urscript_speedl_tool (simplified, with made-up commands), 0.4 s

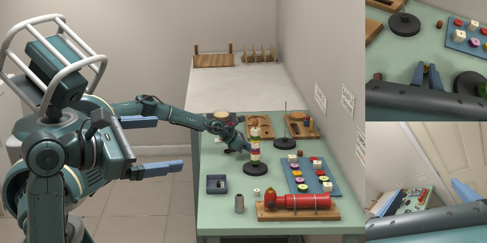R -56 348 751, 88 17 45, 37 34 -86, 110. L 255 854 1711, 80 60 4, 5 0 -100, 13. Base. Camera 1754, -2 38 93, 100 6 0

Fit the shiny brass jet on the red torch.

right: speedl(in_tool([0.000, 0.000, 0.000, 0.00, 0.00, 0.00]), a=5)
right: rq_move(0)
left: speedl(in_tool([-0.027, 0.038, -0.114, -0.11, 0.00, 0.08]), a=5)
left: rq_move(255)
set_base([0.000, 0.000, 0.000])
